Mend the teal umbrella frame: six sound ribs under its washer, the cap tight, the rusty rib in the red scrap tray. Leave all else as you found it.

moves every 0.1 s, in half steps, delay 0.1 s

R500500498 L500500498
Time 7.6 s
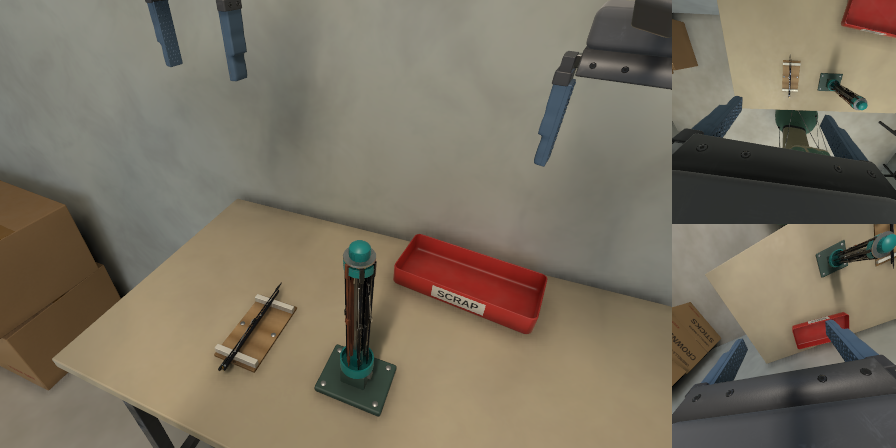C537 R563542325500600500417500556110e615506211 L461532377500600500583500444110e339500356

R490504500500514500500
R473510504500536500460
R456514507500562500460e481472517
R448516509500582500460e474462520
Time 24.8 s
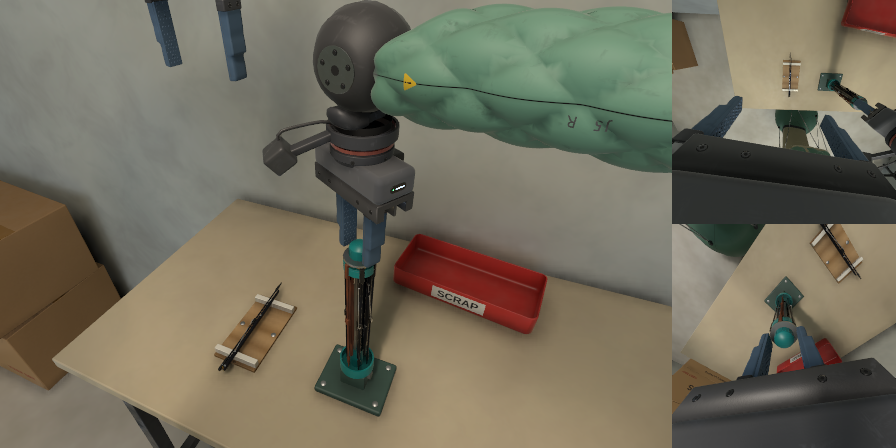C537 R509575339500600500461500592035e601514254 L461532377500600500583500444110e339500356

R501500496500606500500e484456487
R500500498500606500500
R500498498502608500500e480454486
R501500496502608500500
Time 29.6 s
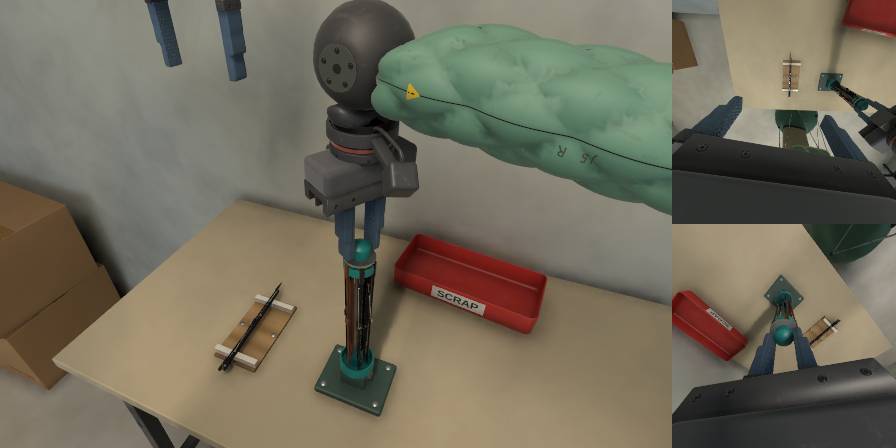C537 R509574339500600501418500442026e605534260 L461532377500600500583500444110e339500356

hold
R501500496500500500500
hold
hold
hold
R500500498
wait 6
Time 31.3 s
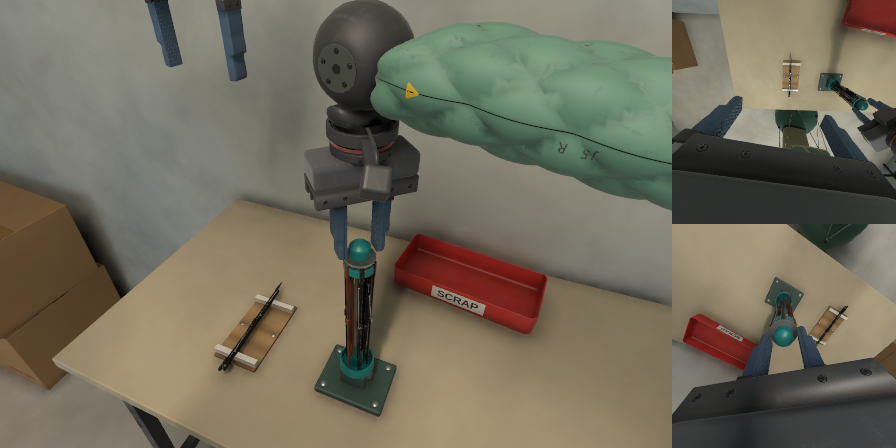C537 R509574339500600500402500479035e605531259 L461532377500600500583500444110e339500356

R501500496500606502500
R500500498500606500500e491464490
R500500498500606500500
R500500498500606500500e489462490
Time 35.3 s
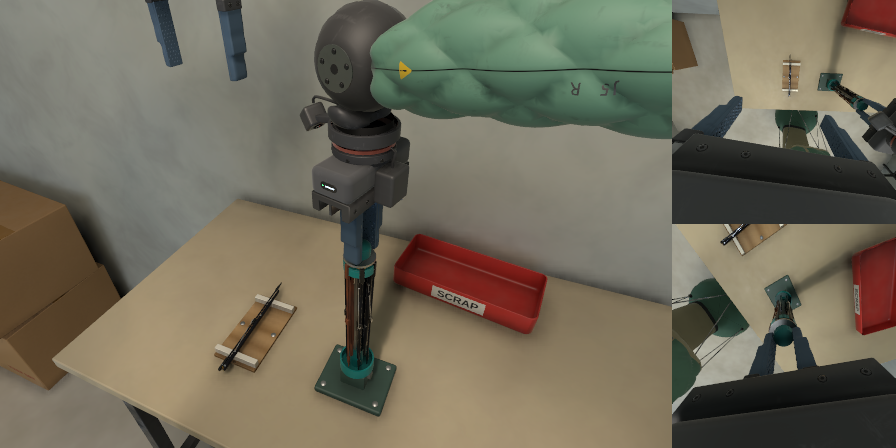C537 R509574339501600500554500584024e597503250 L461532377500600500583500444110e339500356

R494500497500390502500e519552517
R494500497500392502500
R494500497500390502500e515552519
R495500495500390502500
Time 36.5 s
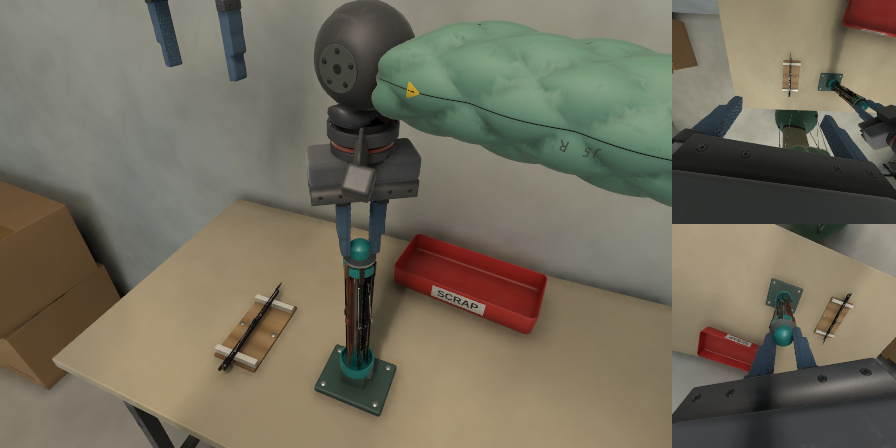C537 R509574339500600501406500467024e605532259 L461532377500600500583500444110e339500356

R499500492498434500500
hold
hold
hold
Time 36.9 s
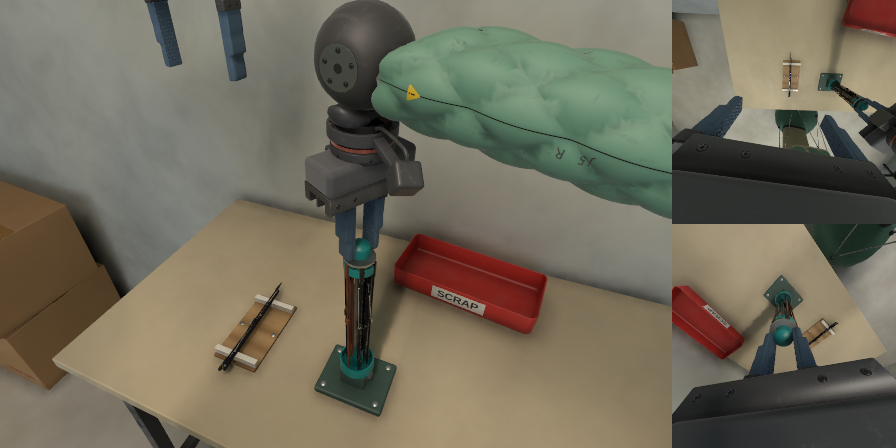C537 R509574339499600500419500442024e605535260 L461532377500600500583500444110e339500356

R501500496500500500500
hold
hold
hold
R500500498
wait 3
R501500494500542500511
R501500492500586498500e498472489
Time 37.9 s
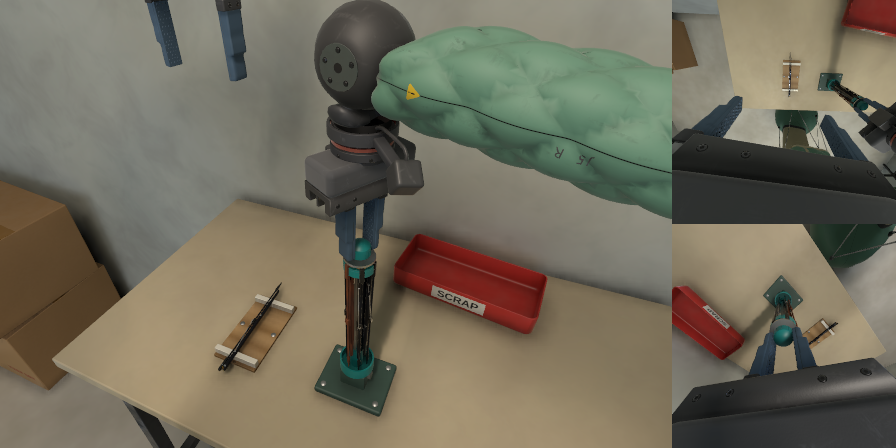C537 R509574339499600500413499451024e605534260 L461532377500600500583500444110e339500356

R501500492500606498500e498464486
R501498494500608500500e496464487
R500498498500608500500
R500500498500608500500e491464490
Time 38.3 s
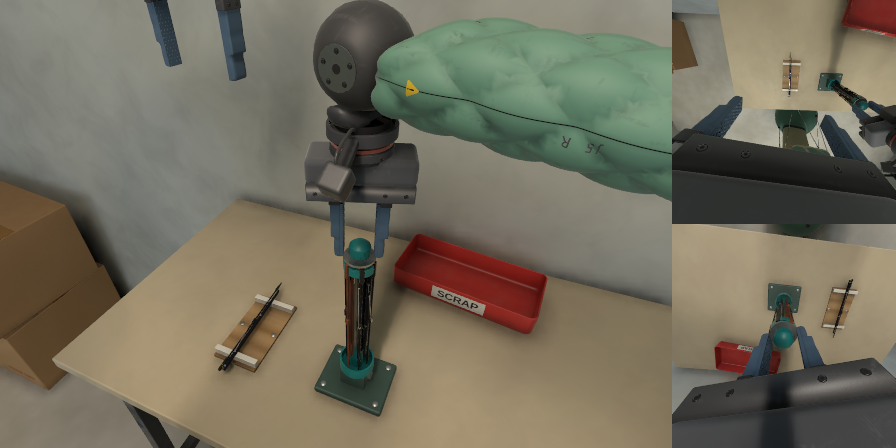C537 R509574339500600500404500527035e604526258 L461532377500600500583500444110e339500356

R500500498502608500500
R501498496502606500500e492462487
R501498496500606500500
R501500496500606500500e488460490
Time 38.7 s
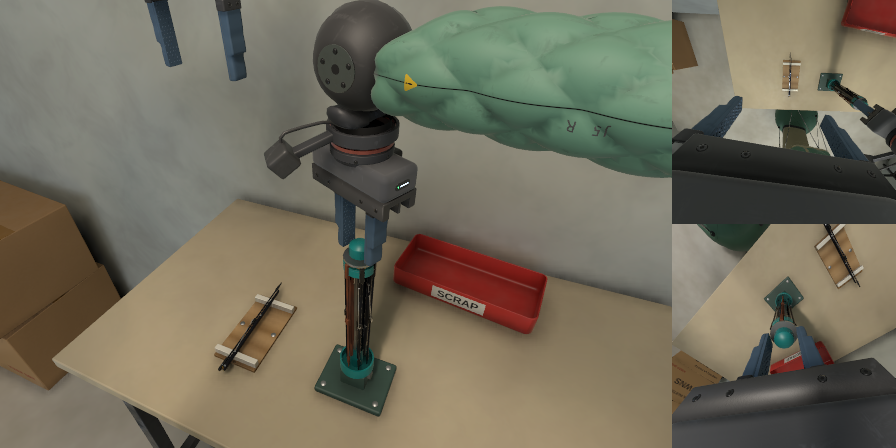C537 R509574339500600500451500587035e602517255 L461532376500600500583500444110e339500356

R500500498500610500500
R500498498500608500500e486458487
R500500498500608500500
R501500496502608500500e482454485
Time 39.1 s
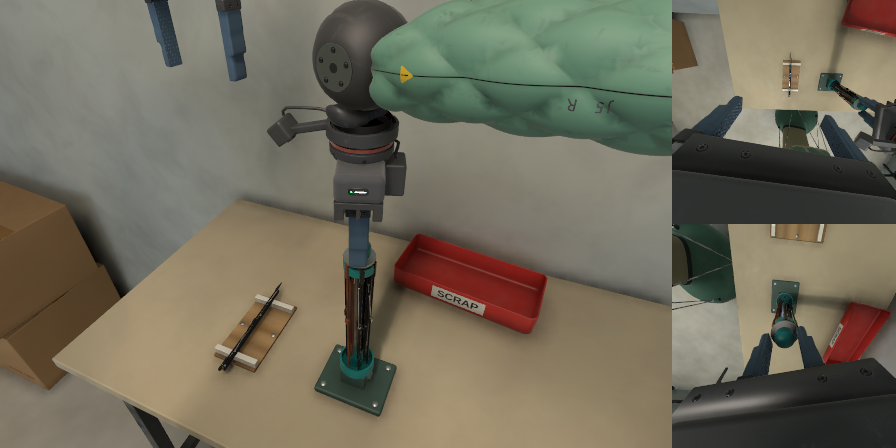C537 R509574339500600499519501598035e600510253 L461532377500600500583500444110e339500356

R501500496502608500500
R501498496500608500500e476452488
R500500498500606500500
R500500498500608500500e472450487
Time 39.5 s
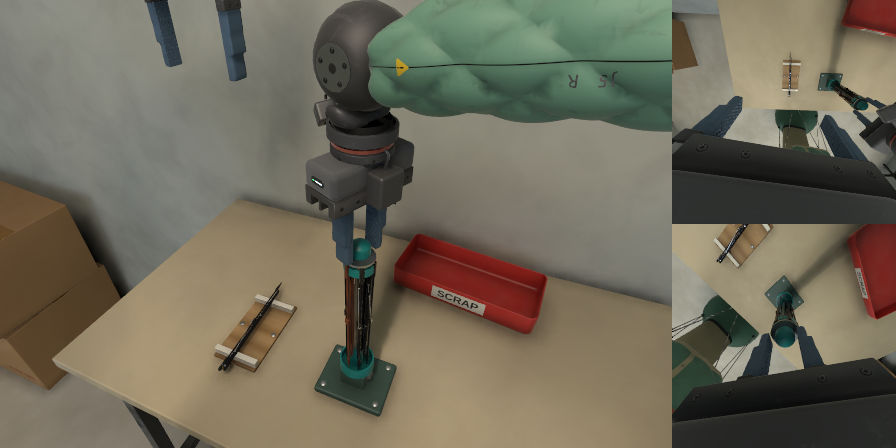C537 R509574339500600500588500547035e594498249 L461532377500600500583500444110e339500356

R501500496500606500500
R501498496500606500500e465448488
R500498498500608500500
R500498498500608500500
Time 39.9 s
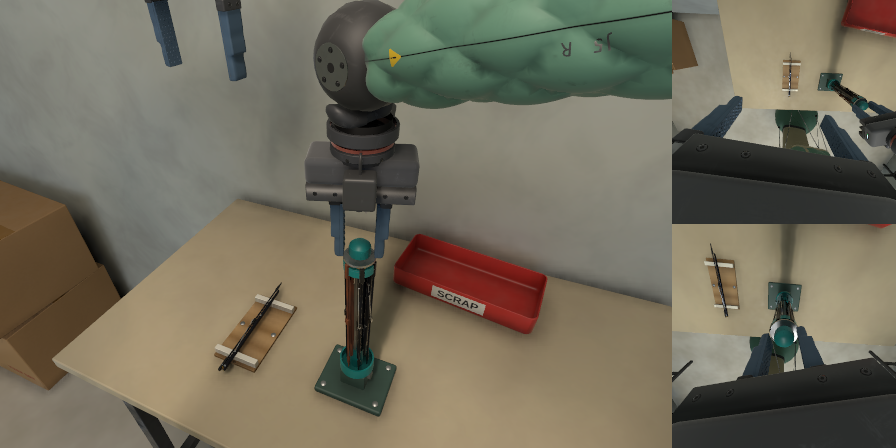C537 R509574339500600499598500480035e589489247 L461532377500600500583500444110e339500356

R500500498500606500500e453446488
R501500496500608498500
R501500496500608498500
R500500498500606500500
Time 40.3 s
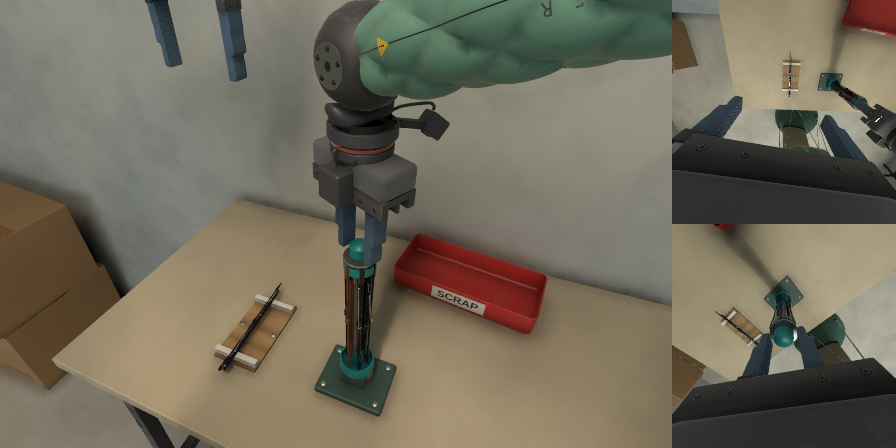C537 R509574339500600500546500411035e576474242 L461532377500600500583500444110e339500356

R500500498500606500500e435442491
R500498498500592500465
R501498496500522500500
R503500496500440500500
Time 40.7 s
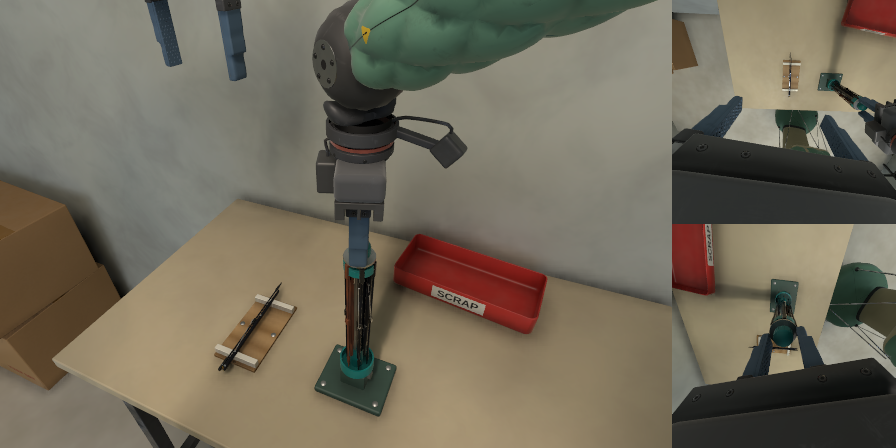C537 R508574339500600500490500400035e566465240 L461532377500600500583500444110e339500356

R503502496500400500500
R503502496502392500500
R503502496502390500500e560564518
R502500498500392500500
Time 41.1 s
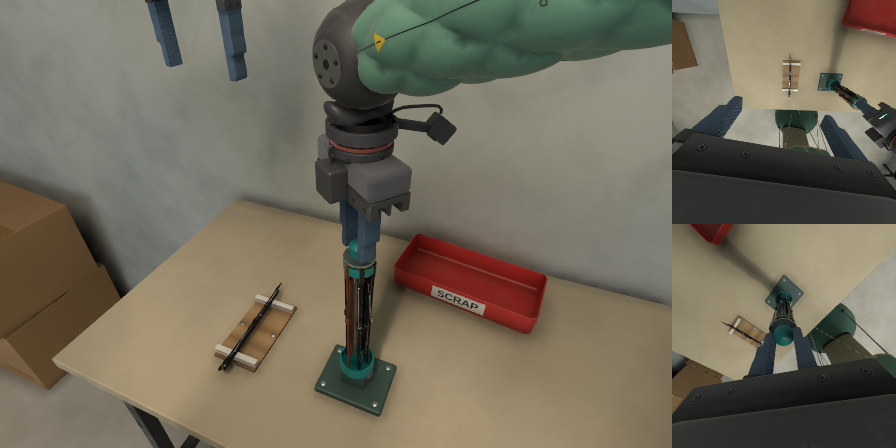C537 R508574339500600500564500423025e580477243 L461532377500600500583500444110e339500356

R502500498500390500500
R500500498502390500500e547564520
R500500500502390500500
R500500500502388500500e537560518
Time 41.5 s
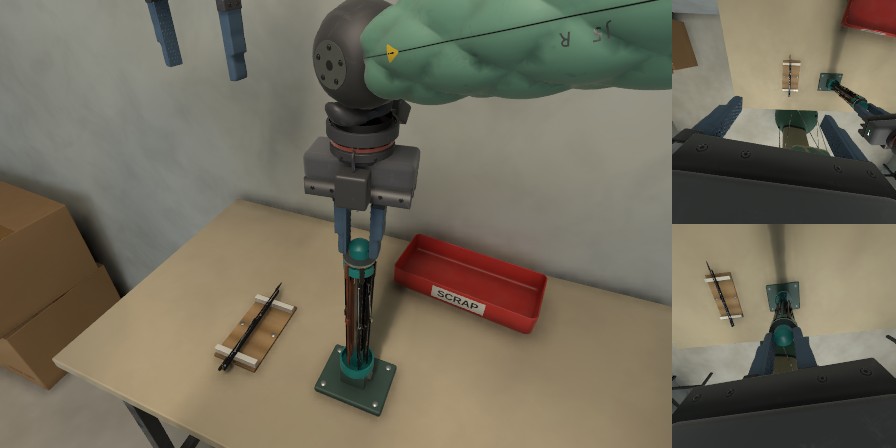C537 R509574338500600500598500482025e587487246 L461532377500600500583500444110e339500356

R500500500502392502500
R498500500502392502500e532556517
R498500500502390502500
R496498499502388502500
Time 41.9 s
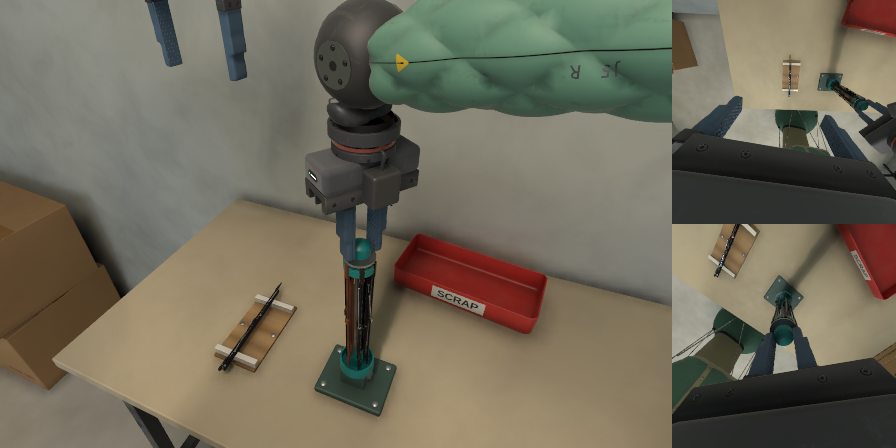C537 R509574339500600500576500565025e596500250 L461532377500600500583500444110e339500356

R496498499500390502500e523556518
R496498497500392502500
R494498497500390502500e519552517
R494498497500390502500
